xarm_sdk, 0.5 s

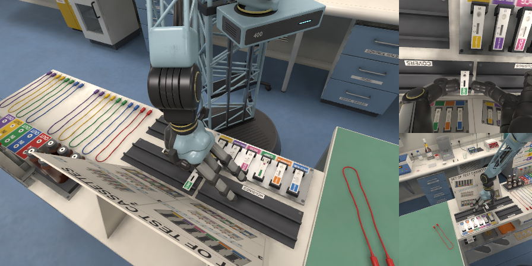R 505 -447 36, 5 4 -100, 80 60 6, 21, tips 0 -23 158, 30 124 157, 0 21 160, -30 124 158. Camera 818 -538 565, -62 22 -75, 40 92 -5
arm.set_servo_cartesian([505.1, -447.5, 36.0, 176.3, 0.2, 126.8])
arm.set_gripper_position(118)
arm.move_thumb(0.0, -23.4, 158.4)
arm.move_index(30.3, 124.0, 157.4)
arm.move_middle(0.0, 21.0, 160.0)
arm.move_ring(-30.3, 123.8, 157.9)

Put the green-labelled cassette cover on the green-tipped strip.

arm.set_servo_cartesian([505.0, -446.4, 27.3, 176.3, 0.3, 126.9])
arm.set_gripper_position(119)
arm.move_thumb(0.0, -23.3, 158.2)
arm.move_index(30.3, 123.8, 157.9)
arm.move_middle(0.0, 21.2, 159.9)
arm.move_ring(-30.3, 125.0, 156.9)
